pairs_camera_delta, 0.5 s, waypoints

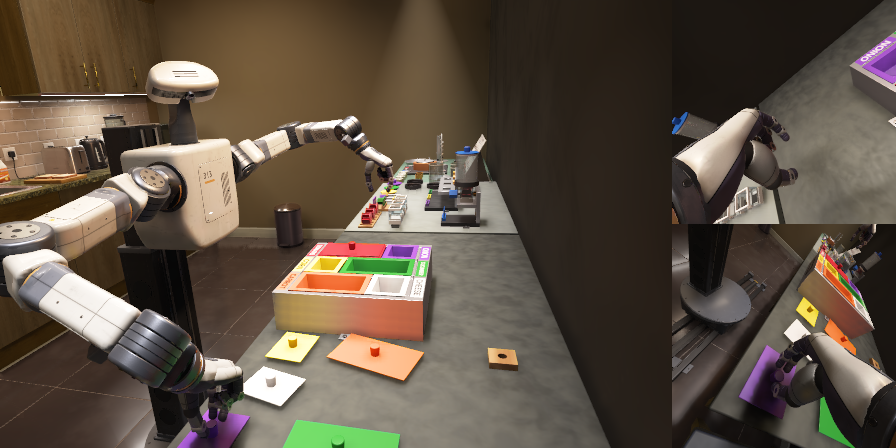R -195 306 674, 7 96 27, 28 -28 92, 22, tips 15 28 124, 24 65 125, 6 65 125, -10 40 66, -21 39 60. L 149 -119 1438, 7 96 27, -96 -1 27, 29, tips 11 -14 124, 21 -72 125, 6 -44 74, -9 -40 66, -22 -39 60. Base. Camera 1282, -6 -96 -27

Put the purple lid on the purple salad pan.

R: position x=+0 y=+6 z=+2 rotation rx=-0.1 ry=+0.0 rz=+0.0 grip=-22 thumb thumb_x=-1 thumb_y=+3 thumb_z=+0 index index_x=+0 index_y=-5 index_z=+0 middle middle_x=+0 middle_y=-10 middle_z=+0 ring ring_x=+0 ring_y=+0 ring_z=-1 little little_x=+0 little_y=+0 little_z=+0 | L: position x=+1 y=+0 z=+0 rotation rx=+0.1 ry=+0.5 rz=+0.2 grip=+1 thumb thumb_x=+0 thumb_y=+0 thumb_z=+0 index index_x=+0 index_y=-1 index_z=+0 middle middle_x=+0 middle_y=+0 middle_z=+0 ring ring_x=+0 ring_y=+0 ring_z=+0 little little_x=+1 little_y=+0 little_z=+0 | base forward=+0 left=+0 turn_left=+0.0
